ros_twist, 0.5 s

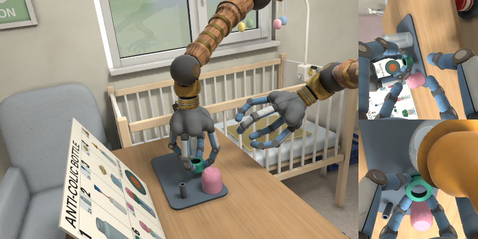R 724 -492 57, 0 0 -100, -62 78 0, 44, tips 0 -31 179, 33 0 178, 1 33 179, -31 1 178. L 544 -446 106, 65 -50 -57, -75 -32 -58, 78, tips 0 35 179, 62 0 179, 0 -62 179, -35 0 179. Camera 1083 145 497, -42 -83 -38, -86 49 -12

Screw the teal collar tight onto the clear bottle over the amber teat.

right_twist: {linear: {x: 0.000, y: 0.001, z: 0.156}, angular: {x: 0.01, y: 0.00, z: 0.28}}
right_gripper: {position: 0.029}
right_thumb: {thumb_x: 0.000, thumb_y: 0.008, thumb_z: -0.007}
right_index: {index_x: -0.011, index_y: 0.000, index_z: -0.011}
right_middle: {middle_x: 0.000, middle_y: -0.013, middle_z: -0.012}
right_ring: {ring_x: 0.011, ring_y: -0.001, ring_z: -0.009}
left_twist: {linear: {x: 0.000, y: 0.000, z: 0.000}, angular: {x: 0.00, y: 0.00, z: 0.00}}
left_gripper: {position: 0.078}
left_thumb: {thumb_x: 0.000, thumb_y: 0.000, thumb_z: 0.000}
left_index: {index_x: 0.000, index_y: 0.000, index_z: 0.000}
left_middle: {middle_x: 0.000, middle_y: 0.000, middle_z: 0.000}
left_ring: {ring_x: 0.000, ring_y: 0.000, ring_z: 0.000}
